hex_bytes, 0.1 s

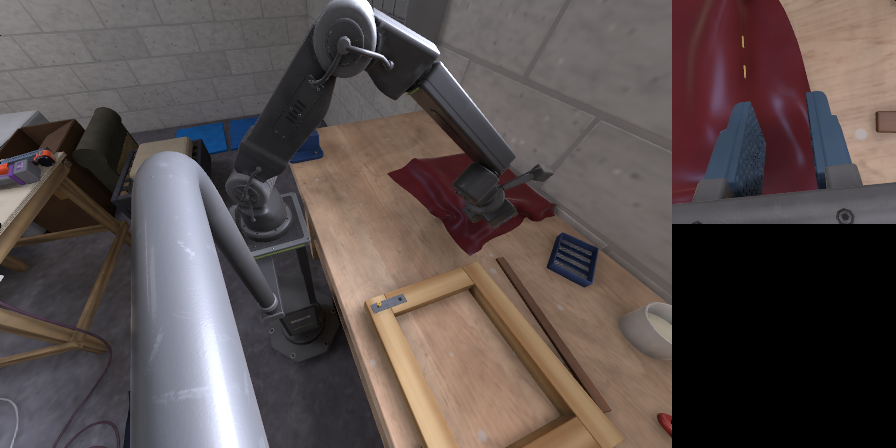R 381 409 366, 69 69 22, 29 1 -96, 30. Camera 501, 0 78 63, 100 0 0

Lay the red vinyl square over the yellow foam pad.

8D07A177B8338357D7ADE
